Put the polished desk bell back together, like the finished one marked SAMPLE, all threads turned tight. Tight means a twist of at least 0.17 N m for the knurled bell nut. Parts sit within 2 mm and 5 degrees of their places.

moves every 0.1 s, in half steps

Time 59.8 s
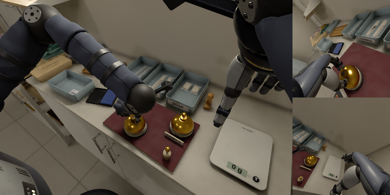C545 R538549298500600500571500571096t515488623i521606624m504606625r487607622l472604602e535541212 L482613338500600500558500419035t515478624i524428625m506429625r490460566l479461560e435532352

Lt500492500i500507500m500507500
L502500502t500488500i500511500m500511500
Lt500488500i500512500m500511500
Lt500496499i499501500m500501500
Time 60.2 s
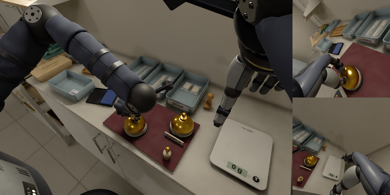C545 R538549298500600500571500571096t515488623i521606624m504606625r487607622l472604602e535541212 L483613339500600500558500419019t515471625i524437626m506437626r490460566l479461560e435532352

Lt501491497i499502499m500502498r500500498l500499498
L500502500t502484494i498505497m500505496r500500497l501500497
L500504500i499507497m500506497r500500497l501500497
L498506500500506500500t501486496i499508498m500507498r500500497l501500497
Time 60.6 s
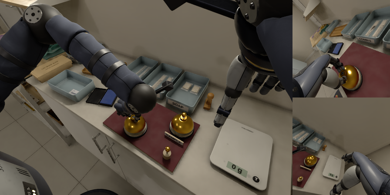C545 R538549298500600500571500571096t515488623i521606624m504606625r487607622l472604602e535541212 L483613338500600500558500419018t516469624i523436625m506436624r490460563l479461557e435532352

L498504502500546500500t500490498i500506499m500506499r500500497
L500504502500590500500t500488497i499507499r500500497l500500498e464476521
L500504500498612500500t501485496i499507498m500507498r500500497l500500498
L500504500498616500500t501483495i499507498l500499498
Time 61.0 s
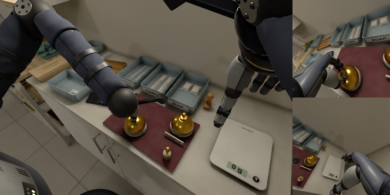C545 R538549297500600500571500571096t515488623i521606624m504606625r487607622l472604602e535541212 L483613339500600500507500400018t515469624i524437625m506437625r490460559l479461554e428528356

L500504500500616500500m500508497r500499498l500499498e425514571
L500504500500616500500
L500504500500616500500r499499499l500499499
L500504500500614500500e404526561
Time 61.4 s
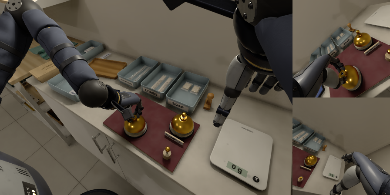C545 R538549298500600500571500571096t515488623i521606624m504606625r487607622l472604602e535541212 L483613339499600500428500430017t515470624i524438625m506437625r490459557l479459552e410532371

L500504500498604498500r500499499l500499499
L500504500498592498500e431522534
L500504500498584500500
L500504500500574500500t502483495r499499499
